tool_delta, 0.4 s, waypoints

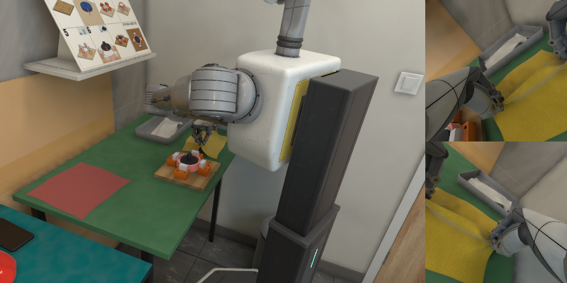R 74 652 1423, -1 100 -1, -94 0 34, 0, tips 18 46 133, 27 59 136, 6 55 134, -11 45 63. L 7 647 1243, -1 100 0, 94 1 -34, 0, tips 16 -35 134, 25 -50 134, 6 -50 135, -11 -47 60. Base. Camera 696, 5 46 89, 100 -10 0

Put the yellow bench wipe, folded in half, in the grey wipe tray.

R500500500500500500515t498489501i499507500m500512502r500498508 L500500500t502478492i497509496m499508495r500500500 B500500500
